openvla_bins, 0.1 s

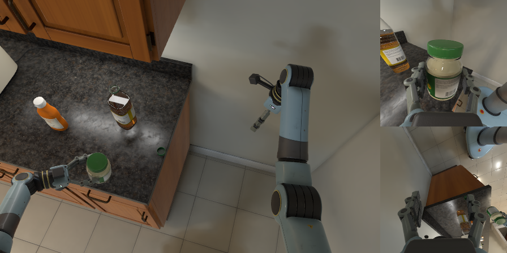R 237 -29 942, -17 42 89, -59 68 -43, 94. L -348 154 1042, 90 -18 39, 34 85 -40, 74. Camera 2039, 0 -47 -88

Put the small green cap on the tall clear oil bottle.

128 128 128 128 128 128 230 135 120 114 128 131 145 156
